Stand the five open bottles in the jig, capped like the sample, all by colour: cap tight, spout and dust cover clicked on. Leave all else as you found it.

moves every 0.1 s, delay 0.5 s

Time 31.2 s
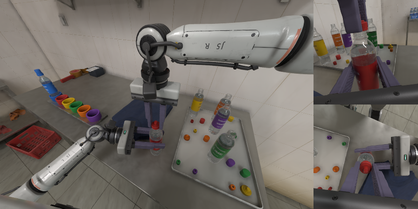C540 R500578312500600500407500536030e568509281 L508601312598518502502500400051e397602252 E514540

R499501500500557500500
R499501500500557500500
R500501500500558500500
R500501500500558500500
R500501501500557500500e488484490
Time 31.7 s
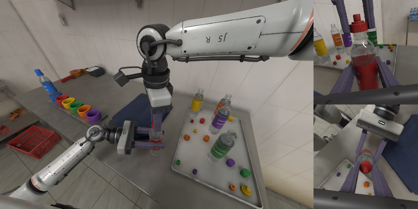C540 R500578312500600500488500599030e566502278 L508601312598518502502500400051e397602252 E514540

R500501501500557499500
R500501501500558499500
R500501500500558500500
R501501500500557500500
R500501500500557500500
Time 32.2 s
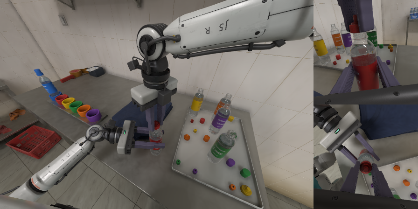C540 R500578312500600500582500558030e563494274 L508600312598518502502500400051e397602252 E514540

R500501500500558500500e492495495
R500501500500557500500e498500500
R500501501499557500500e500501501
R500501501499554500510e501502501
R500501500500534500500
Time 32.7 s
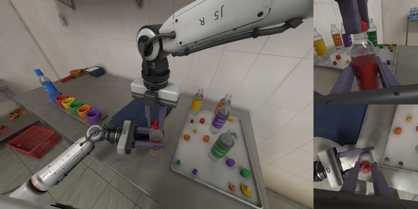C540 R500579312500600500584500446030e554485266 L508601312598518502502500400051e397602252 E514540

hold
hold
hold
hold
R500499500500496500500
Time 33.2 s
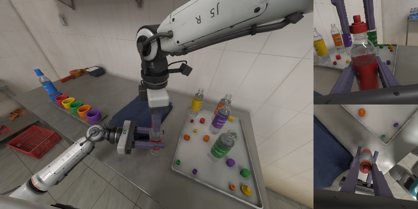C540 R500579312500600500509500400030e553485266 L508600312598517502502500400051e397601252 E514540

R500499500500476500500
R500500500500455500500
R500501500500445500500
R500500500500444500500
R500500500500444500500
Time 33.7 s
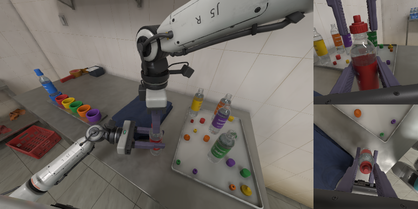C540 R500579312500600500506500400040e553485266 L508600312598517502502500400051e397602252 E514540

R500500500500443500500
R500500500500443500500
R500500500500443500500
R500500500500444500500
R500500500500444500500
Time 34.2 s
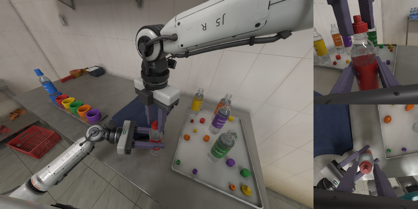C540 R500579312500600500580500440040e559491271 L508600312598518502502500400051e397602252 E514540

R500500500500443500500e505511506
R500501500500443500500
R500500500500443500500
R500500500500443500500
R500500500500444500500
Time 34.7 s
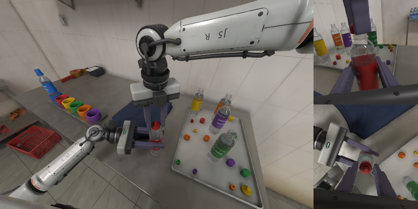C540 R500579312500600500591500541040e565499277 L508600312598518502502500400051e397602252 E514540

R500501499500444500500
R500500500500443500500e502510504
R500500500500443500500
R500500500500443500500
R500501500500443499500
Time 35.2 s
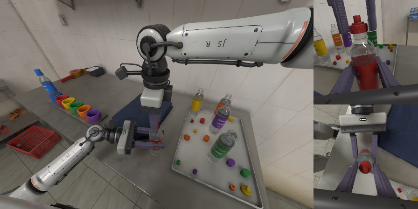C540 R500579312500600500508500600040e568506280 L508600312598518502502500400051e397602252 E514540

R500500500500443500500
R499500500500447500460e500506502
R501500500500467500500
R500500500
hold
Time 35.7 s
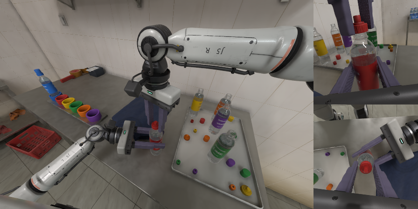C540 R500579312500600500416500555040e569513283 L508600312598518502502500400051e397602252 E514540

R500500500500500500500
R500500500
hold
hold
R500500500500524500500
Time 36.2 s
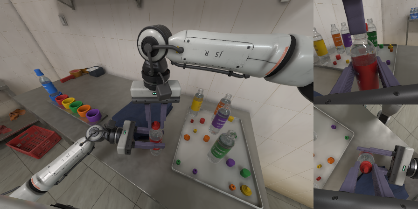C540 R500579312500600500400500497030e569516284 L508601312598517502502500400051e397602252 E514540

R500500500500548500500 L500500500500500500496
R500501500500557500500
R500501500500558500500
R500501500500558500500e497488496
R500501500500558500500 L500500500500500500496
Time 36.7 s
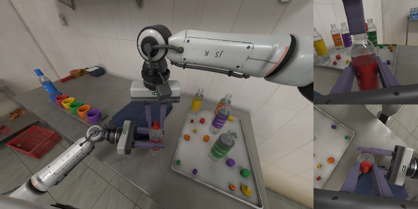C540 R500579312500600500400500501030e569516284 L508600312598517502502500400051e397602252 E514540

R500501500500558500500
R500501500500558500500 L500500500500500500506
R500501500500558500500e496486494
R500501500500558500500
R500501500500558500500
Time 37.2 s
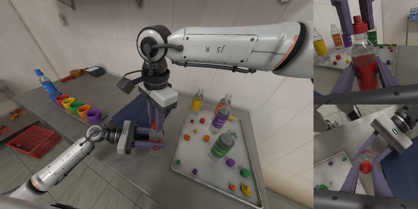C540 R500579312500600500452500588030e569511282 L508600312598517502502500400049e397602252 E514540

R500501500500558500500
R500502500500558500500
R500502501500558500500e492485492
R500502501500558500500
R500502501500558500500
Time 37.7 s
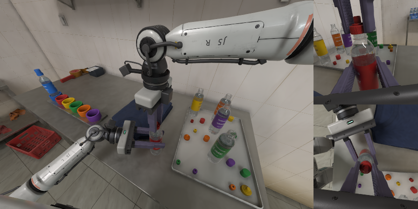C540 R500579312500600500556500583030e567504279 L508600312598517502502500400048e397602252 E514540

R500502500500558500500
R500502500500557500500
R500502500500551500500
R500502501500544500500
R500502501500537500500e489489491
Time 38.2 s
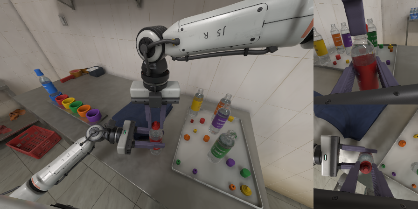C540 R500579312500600500599500489030e563497275 L508600312598517502502500400048e397602252 E514540

R500502500500531500500
R501502500500527499500
R502502501500524500500
R501502501500516500500 L500500502500496500506
hold
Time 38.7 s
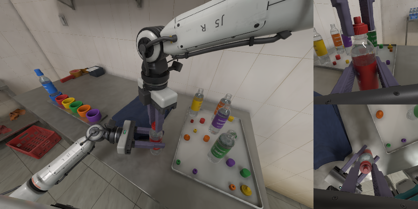C540 R500579312500600500550500414030e559490271 L508600312598517501501500400048e397602252 E514540

hold
hold
hold
hold
R500500500500500500500
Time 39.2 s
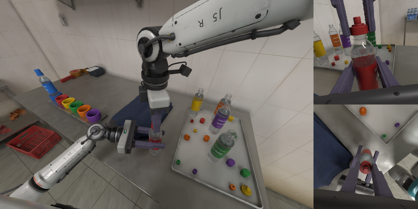C540 R499579312499600500518500402030e555487268 L509600311599517499499500400050e397602253 E514540

hold
hold
hold
R500500500500500500500
hold
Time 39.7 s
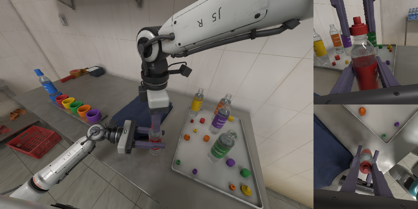C540 R499579312499600500517500401030e555487268 L509600312598517500500500400050e397602253 E514540

hold
hold
R500500500500501500513
hold
hold
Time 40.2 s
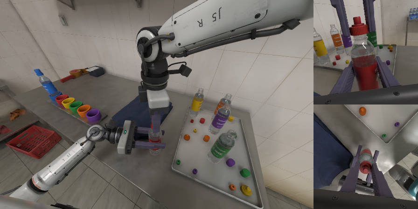C540 R499579312499600500518500402030e555487268 L509600312598517501501500400050e397602252 E514540

R500500500500500500500
R500497500
R501488500500502499500
R503477501
R507465504500499499500
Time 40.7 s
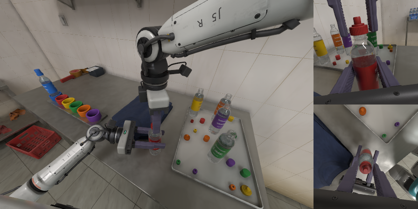C540 R499579312499600500517500401043e555487268 L509600312599517502502500400050e397602252 E514540

R513464510500494500500
R523489519500486499500
R532519526500478498486
R536534530501474498500
R536534529501472498500
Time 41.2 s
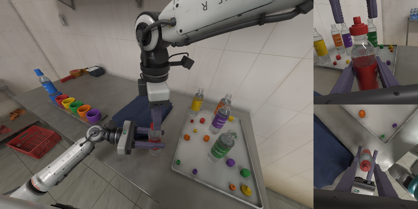C540 R500572312500600500516500401043e555485266 L509600312599517502502500400050e397602252 E514540

R535533528502470497500
R533533528503469497500
R532533528503468498500
R533532528503468498500
R533532528503468499500
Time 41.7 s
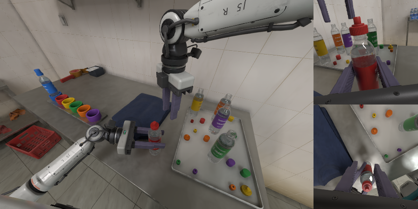C540 R515575324502600501549500413043e564490270 L508600312598517502502500400050e397602252 E514540

R533532528503468499500
R533533528503469499500
R533533529503471499500
R532534528503474500500
R529533525503478500500
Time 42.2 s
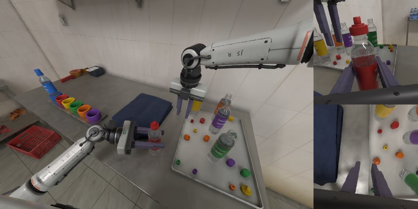C540 R533593340504600507589500455029e575504278 L508600312598517502502500400050e397602252 E514540

R520530517502486500500
R510524509502493500500
R503514503
R500504501501499499500
hold
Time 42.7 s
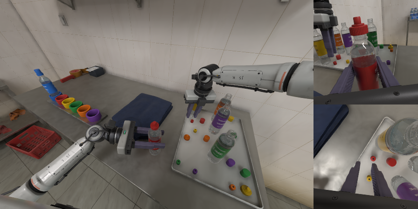C540 R551611355499599512600500506029e583521282 L508600312598517502502500400050e397602252 E514540

R499499500500500500500
hold
R500502500
R500512500
R500519501
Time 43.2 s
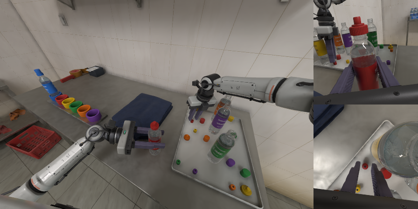C540 R555620358498599514599500517029e584530283 L508600312598517502502500400050e397602252 E514540

R500514501 L500500500
hold
hold
R500499500500500500480
hold
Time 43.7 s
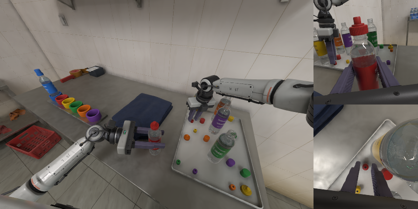C540 R555623358498599514599500517029e584531283 L508600312598517502502500400050e397602252 E514540

R500500500
Re499498500
hold
hold
hold
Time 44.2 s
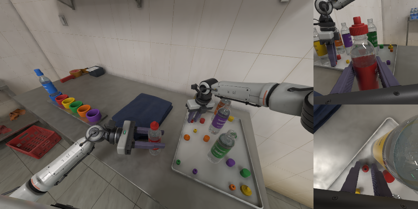C540 R555625358498599514599500517029e583533284 L508600312598517502502500400050e397602252 E514540

hold
R498489498
R495476495500497500500
R485466488500488500500
R475463481500477500500
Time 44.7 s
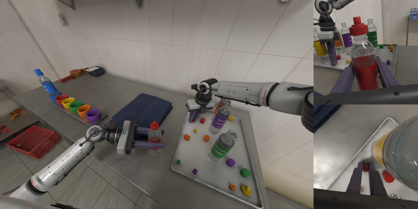C540 R555625358498599514599500517016e583533284 L508600312598517502502500400050e397602252 E514540

R470463476499470500500
R467465474499467500500
R466466473499468501500e501479493
R465466472499472501500
R464464471499483500500
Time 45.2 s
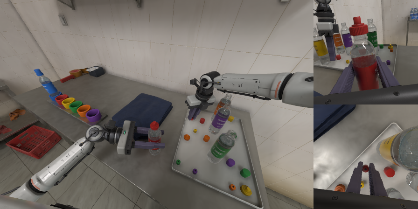C540 R550614355496599514596500529016e585526282 L508600312598517502502500400050e397602252 E514540

R464463470
R463463470
R464463471
R464464471
R463464471
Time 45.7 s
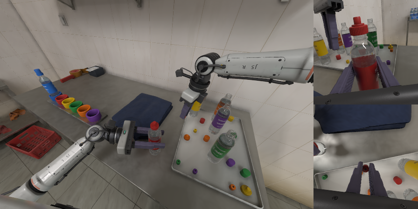C540 R532595340489599509566500575016e587514278 L508600312598517502502500400050e397602252 E514540

R462468469
R464475471
R473493479e485489496
R484509487
R494511495
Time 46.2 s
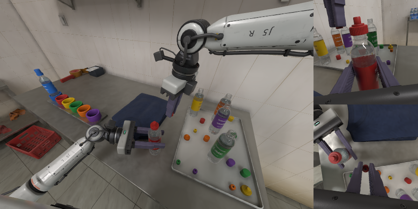C540 R512574324490599509565500576016e580501274 L508600312599517502502500400050e397602252 E514540

R498505499
R500501500
hold
hold
R500502501
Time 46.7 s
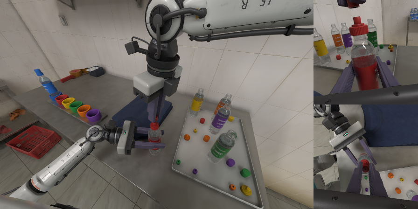C540 R498569312490599509565500576016e571493272 L508600312599517502502500400050e397602252 E514540

R500504501
R500505500
R500506500
R500506500
R500506500
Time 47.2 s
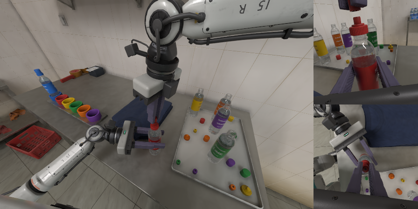C540 R498570312489599509565500576016e571494272 L508600312599517502502500400050e397602252 E514540

hold
hold
R500500500
hold
R500501500
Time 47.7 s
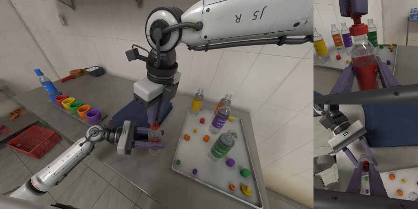C540 R498572313489599509565500576016e571495273 L508600312599517502502500400050e397602252 E514540

R500504500
R500508500
R500511500
R500514500
R501515500500499500500
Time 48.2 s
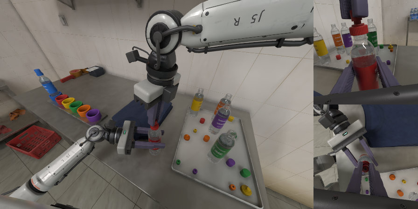C540 R498573313489599509565500576016e571495273 L508600312598517502502500400050e397602252 E514540

R501514500
hold
hold
R501507500
R501502500
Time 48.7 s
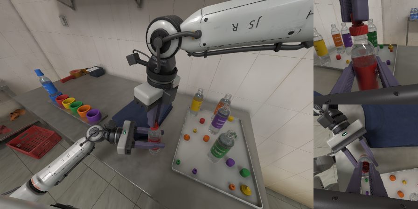C540 R498575313489599510565500576017e571496274 L508601312598517502502500400050e397602252 E514540

R501499500
R501497501
hold
R500497501
R500497500
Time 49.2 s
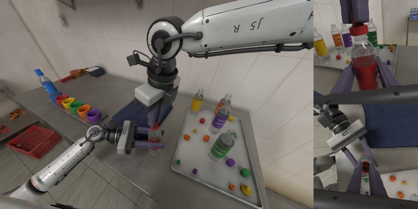C540 R498575313489599510564500577016e572496273 L508600312598517502502500400050e397602252 E514540

hold
R500500500
hold
hold
hold
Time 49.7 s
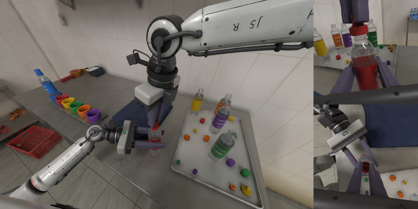C540 R498575312489599509564500577016e572496273 L508600312598517502502500400050e397602252 E514540

R500500500
hold
hold
hold
R500500500500500500523
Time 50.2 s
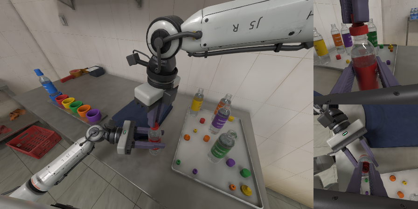C540 R498575312489599509564500577016e572496273 L508600312598517502502500400050e397602252 E514540

hold
hold
hold
hold
hold
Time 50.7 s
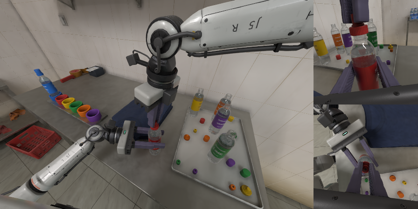C540 R498575312489599509564500577016e572496273 L508600312598517502502500400050e397602252 E514540

hold
R500491500
R501476500499498499500
R512470505497493496500
R527474513495485492500
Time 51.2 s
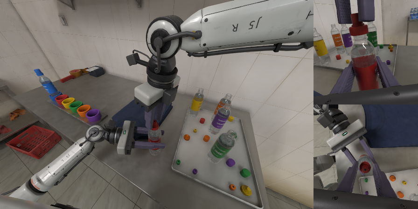C540 R498575313489599509564500577039e572496273 L508600312598517502502500400050e397602252 E514540

R540487521494479489500
R548502526493476487500
R552512528494473485500
R552514529495472483500
R552514530498471482500
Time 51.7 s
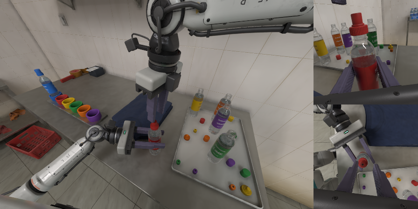C540 R502565314493600506558500581039e571494273 L508600312598517502502500400050e397602252 E514540

R551513531500470482500
R552512532502470482500e503502501
R552512534503471482500
R551511535505472483500
R550512535507473484500
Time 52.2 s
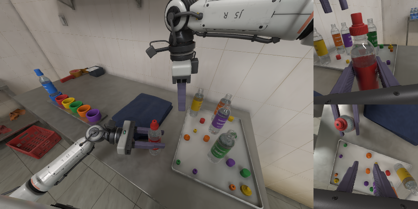C540 R528568329519598497514500599039e569502277 L508600312598517502502500400050e397602252 E514540

R547516534508475486500
R543524532507477488500
R531537523505484492500
R514552511503492497500
R503560503
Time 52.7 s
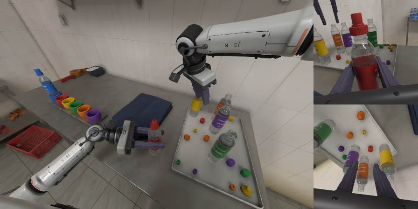C540 R556574347546587519461500592039e573504278 L508600312598517502502500400050e397602252 E514540

R500561500e500537513
R499552500e499536511
R499540500
R500524500
R500510500
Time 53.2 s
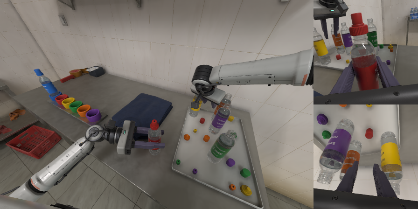C540 R572594359549577541436500576039e584511278 L508600312598517502502500400050e397602252 E514540

hold
hold
R500506499
R500513499e500511502
R500516500e501519503
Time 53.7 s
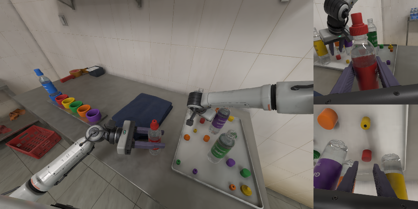C540 R572616359549577541436500577039e583526283 L508600312598517502502500400050e397602252 E514540

R500514500e502518502
R501509500
R500503500
hold
R500500500500500500478
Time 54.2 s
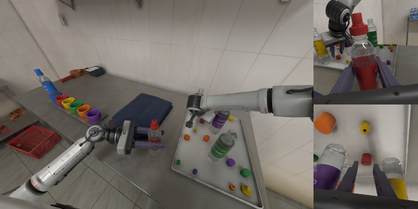C540 R572619359549577541436500577039e583529283 L508600312598517502502500400050e397602252 E514540

R500500500
hold
hold
hold
hold
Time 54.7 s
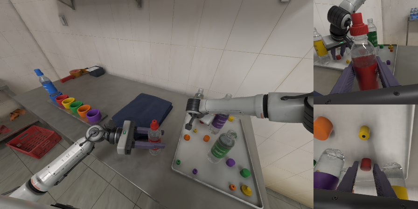C540 R572623359549577541436500577039e584533283 L508600312598517502502500400050e397602252 E514540

hold
R500500500500500500492
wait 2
R497487498
R492474495500499500500
R480465487500496500500
R467462479500492500500
R460461475500490499500
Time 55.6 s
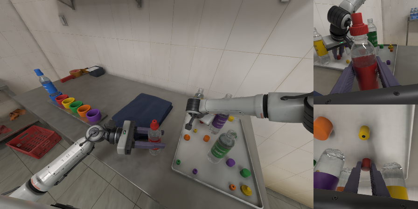C540 R572623359549577541436500577023e584533284 L508600312598517502502500400050e397602252 E514540

R457463473499489499500
R455465473499487500500
R454465473500486500500
R454465473500486500500
R454465472499485500500
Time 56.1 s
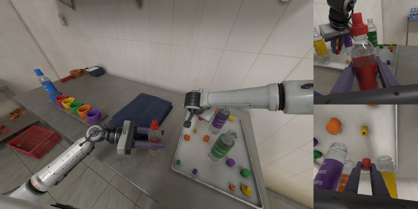C540 R561607352545576546429499571023e585520281 L508600312598517502502500400050e397602252 E514540

R454465472499485500500
R454465472500486500500
R454465473500486500500
R454466472499487500500e481478491
R454469471499488500500
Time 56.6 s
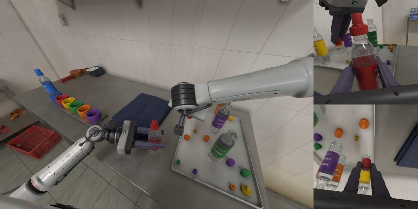C540 R539589339534576555415499553023e582509278 L508600312598517502502500400050e397602252 E514540

R455475472500490500500
R466492479500493500500
R480508488500496500500
R491510495
hold
